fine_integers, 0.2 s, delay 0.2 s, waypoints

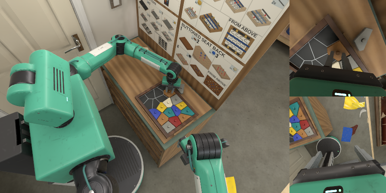R 403 -288 297, 0 0 -100, 0 -100 0, 110. L 603 140 58, 0 0 -100, 78 -62 0, 27. Base. Camera 215 -320 965, 21 47 -86, 90 -44 -2
40295,-28799,29719,-31405,-1,35,11000,60278,14042,5761,-28276,-13643,-33,2664,0,0,0

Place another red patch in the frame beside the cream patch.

40281,-28780,29717,-31411,-1,16,11000,60813,17802,9237,-28340,-13607,-53,2664,9,-35,-4
